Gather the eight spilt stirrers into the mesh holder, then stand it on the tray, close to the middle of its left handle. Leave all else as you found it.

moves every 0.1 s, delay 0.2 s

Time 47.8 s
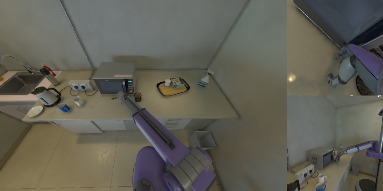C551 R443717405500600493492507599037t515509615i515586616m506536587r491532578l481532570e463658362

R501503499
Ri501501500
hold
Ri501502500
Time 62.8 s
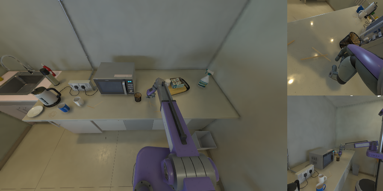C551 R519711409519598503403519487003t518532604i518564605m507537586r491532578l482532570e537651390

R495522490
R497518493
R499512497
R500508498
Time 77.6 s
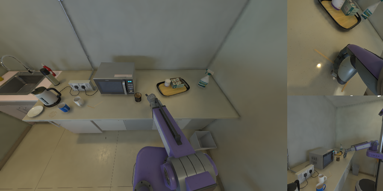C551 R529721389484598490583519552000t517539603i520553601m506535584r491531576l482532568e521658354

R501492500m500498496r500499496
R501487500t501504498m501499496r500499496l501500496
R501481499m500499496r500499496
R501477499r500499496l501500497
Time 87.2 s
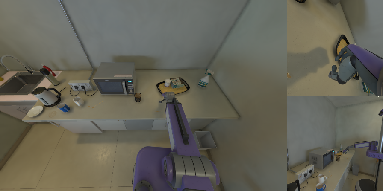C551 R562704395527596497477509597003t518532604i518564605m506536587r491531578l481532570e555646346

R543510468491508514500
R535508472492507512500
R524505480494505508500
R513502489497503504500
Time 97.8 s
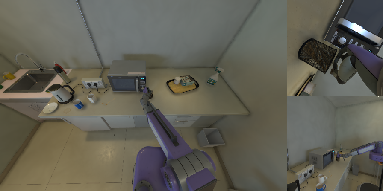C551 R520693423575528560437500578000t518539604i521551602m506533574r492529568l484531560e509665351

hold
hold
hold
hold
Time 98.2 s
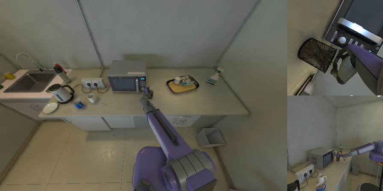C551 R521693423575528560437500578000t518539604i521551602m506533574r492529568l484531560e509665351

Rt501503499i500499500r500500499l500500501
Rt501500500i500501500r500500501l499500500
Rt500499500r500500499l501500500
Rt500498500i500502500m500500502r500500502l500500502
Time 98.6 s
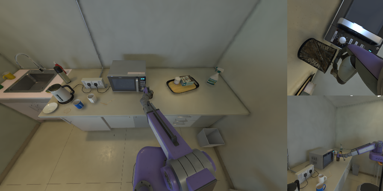C551 R521693423575528560437500578000t518539604i521552602m506533574r492529568l483531560e509665351

Rt499495500i499507502m500502507r500500503l500500505
Rt500492501i498510503m500503509
Rt500493500i498509502m500503509r499501503l500500505
Rt500496500i498505501m500502506r499501503l500500505
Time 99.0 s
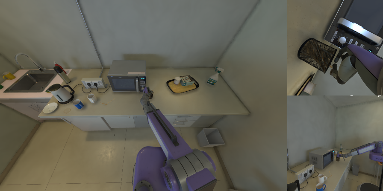C551 R521693423575528560437500578000t517535604i520558604m506534580r492529571l483531563e509665351

Rt500500499m500501504r499501503
Rt500501500i499501500r500501503
R498498499499500501500r500501502l500501502
R493495497498500503500r500501502l500501502
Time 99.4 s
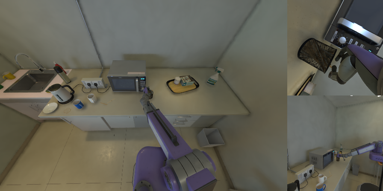C551 R521693423575528560437500578003t518532604i518563605m506536586r491530576l482531568e509665351

R482491493495500505500
R470488489491500508500l500501502
R459488485488501511500
R452489483486501513500
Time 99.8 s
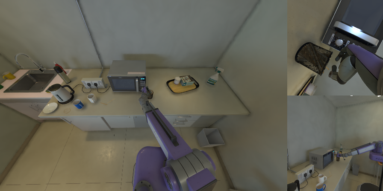C551 R514691421573536558437502578003t518532604i518564605m506536586r491531578l482532569e504659349

R449493481485501513500
R448498480484501514500
R448502481484501514500
R448506482484501514500
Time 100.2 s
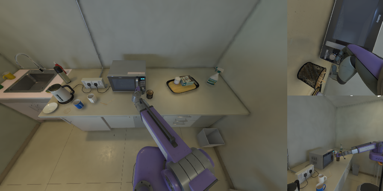C551 R494689414566559548438506578003t518532604i518564605m506536586r491531578l482532570e491648348

R448508483484501514500
R449510485484501515500
R448512488484501515500
R448514491485501514500
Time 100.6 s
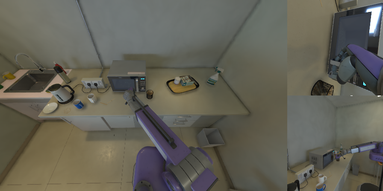C551 R472693406553579532437511577003t518532604i518564605m506536586r491531578l482532570e479643351

R448515494485501514500
R448515497484501514500
R448516502484501515500
R449516508484502515500
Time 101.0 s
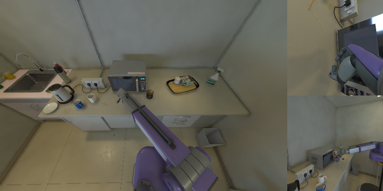C551 R453698403540590516436515575003t518532604i518564605m506536586r491531578l482532570e470642355

R452516513485502514500
R456514517486501513500
R466511517489501511500
R478507514492501508500
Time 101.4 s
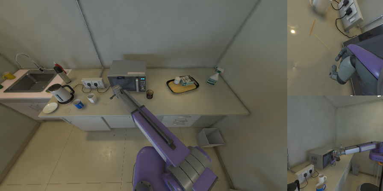C551 R432705405522597496434518572003t518532604i518564605m506536586r491531578l482532570e458645368

R489504508
R497501503498501502500
hold
hold
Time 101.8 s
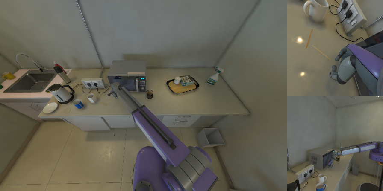C551 R423708410514598486432519571003t518532604i518564605m506536586r491531578l482532570e452648379

hold
R498504500
R494509499501501500500
R488516499
R485521499501502500500
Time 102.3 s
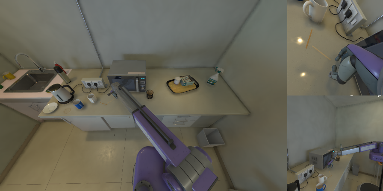C551 R422709410513598486433519571003t518532604i518564605m506536586r491531578l482532570e451650379

R487523499
R491519498
R496512499
R500508499500501500500
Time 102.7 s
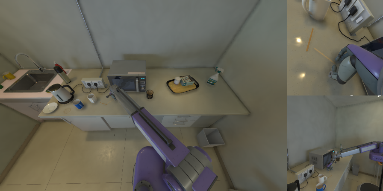C551 R417716410513598486434519573003t518532604i518564605m506536586r491531578l482532570e447656379

R501507498i499503503
Ri499505505
hold
Ri498507507
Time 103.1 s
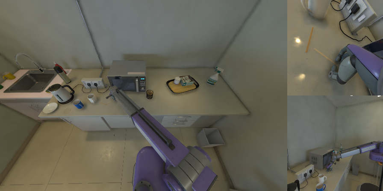C551 R416719410512598487435518574001t518532604i519560601m506536586r491531578l482532570e445658380

Ri498508507
Rt500503500i499501504
Rt500505500i500499503
Rt500505500i500498503
Rt500505500i500498503
Ri500498502
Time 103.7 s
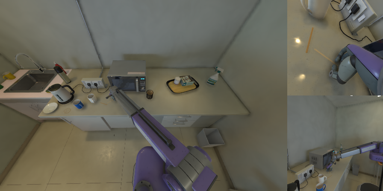C551 R415719410512598487435518574000t517535604i520556601m506536586r491531578l482532570e445658380

Ri500498502
Rt501503501
Rt501504501i500499501
hold
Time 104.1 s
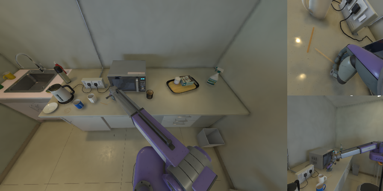C551 R416719410513598486435518574000t517538603i520553601m506536586r491531578l482532570e445659380

Rt501500501
Rt501502499i500498499m500499498r500499497l501500498
Rm500498496r500499496l501499496
R501502500t501503499m500498496r500499496l502499496
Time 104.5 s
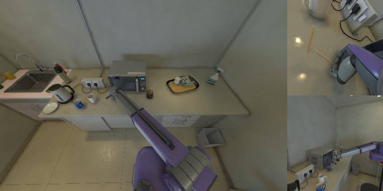C551 R416719410513598486435519574000t517539603i520552601m506536586r491531578l482532570e445659380

R501498500m500498496r500499496l501499496
R501493500m500498496r500499496l501499496
R502487500i500497499m500499496r500499496
R502481500t501503498m500499496r500499496l501500497
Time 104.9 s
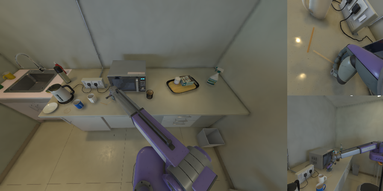C551 R416719410513598486435519574000t517539603i520552601m507534582r492530574l483531565e445658379

R502476499t501504498m500499496r500499496
R501478499
R501487499m500500497r500500497l500501499
hold
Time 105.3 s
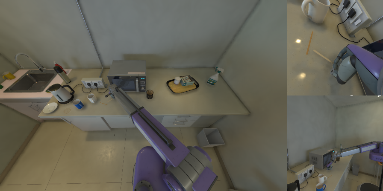C551 R416711410513598486435519574000t517539604i520551601m507532577r492529570l483530561e446651379

hold
R507496500501500499500m500500499r500500497
R515492500504499497500
R528486500507499494500
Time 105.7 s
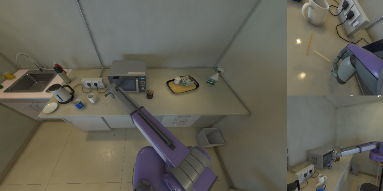C551 R417710410513598487435519574000t517539604i520551601m507533575r492529568l483531560e446650379

R539481500510499491500
R548477499512499489500
R552475497513499487500
R555475496514499487500
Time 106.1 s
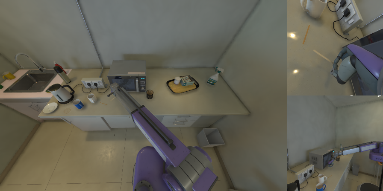C551 R431703410524597499436517575000t517539604i520551601m507533574r492529567l483531560e455644373

R556475497514499487500
R556476497514499487500t500505497i500498500r500501498
R555476497514499486500
R555477498514499486500
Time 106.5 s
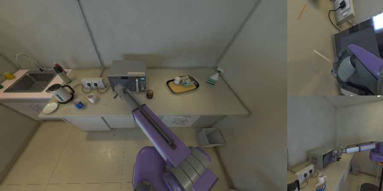C551 R450694410538591515437514577000t517539604i520551601m507533574r492529567l483531560e464640365

R556477499514499486500
R557478500514499486500
R557479501515499486500
R557481503515499487500
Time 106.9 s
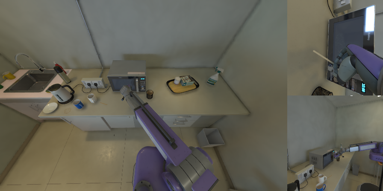C551 R472685410553579531438510578000t517539604i520551602m507533574r492530567l483531560e477637355

R557482504514499487500
R558483508514499487500
R557485512514499486500
R554489518514499487500
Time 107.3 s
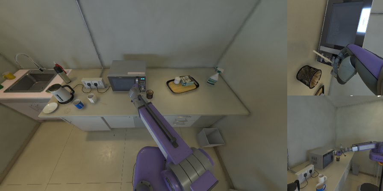C551 R495677412564561546438506578000t517539604i520551602m507533574r492530567l483531560e492637348

R551493523514499487500
R543501525513499488500
R533509524511499490500
R518518516507499493500
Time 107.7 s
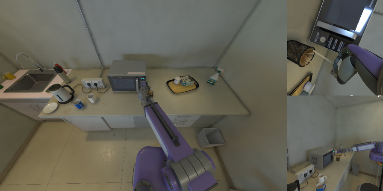C551 R518673422573537557438502578000t517539604i520551602m507533574r492530567l483531560e509644349

R507524508504499496500
R500528499
R497530495501500500500
R496529493
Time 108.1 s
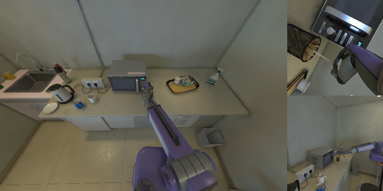C551 R523680426575528561437501578000t517539604i520551602m507533574r492530567l483531560e511652352

R496525494
R497518495
R498512497
hold
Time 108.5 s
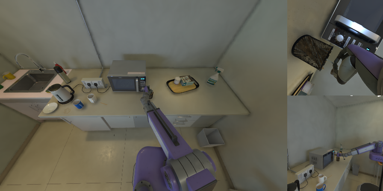C551 R521691424575527561437500578000t517539604i520551602m507533574r492530567l483531560e510664351

R501501499
hold
hold
hold
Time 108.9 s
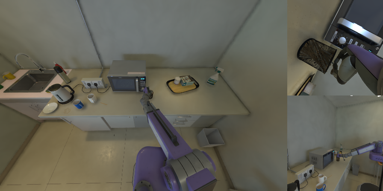C551 R520693424575528561437500578000t517539604i520551602m507533574r492530567l483531560e509665351

hold
Rt500503498i500499500r500500499
Rt500499500i500501500r500500501l499500500
Rr499500500l499500500
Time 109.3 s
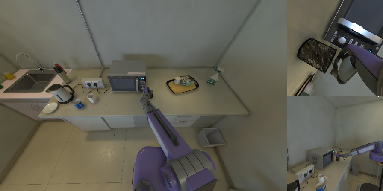C551 R521693424575528561437500578000t517539604i520551602m507533574r492530567l483531560e509665351

Rt500499500i500501500r500500499l501500500
Rt500496500i499506502m500501503r500500503l501500504
Rt501493501i499509503m500502506r500502505l500501505
Rt501492501i498510502m500502506r499502506l500501508
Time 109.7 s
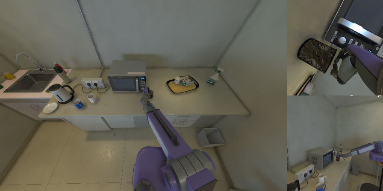C551 R521693424575528561437500578000t517538604i520552602m507533574r492529567l482531559e509665351

Rt501495501i499507501m500502506r499502505
Rt500499499m500501503l500500503
Rt500502499m500501503r500500502l500501502
R497498498499501501500m499501503l500501502
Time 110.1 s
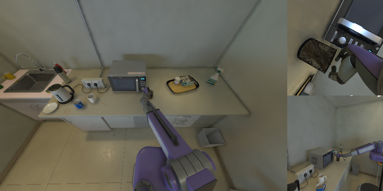C551 R521693424575528561437500578004t518530605i518563604m507535581r491532575l482532567e509665351

R490495496498502503500r500500501
R478491492497504507500m500501503r500500501
R465488488495506511500r500500501l500500501
R453488485493508514500r500500501
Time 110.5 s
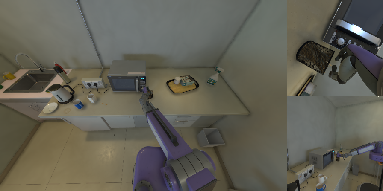C551 R516692422575532558439499579003t518532604i518564605m506536585r491532577l482533568e505662350

R446489483492509515500m500500501l500500501
R443493483492510516500l501500502
R442496483491510517500l500500501
R443500483491510517500l500500501
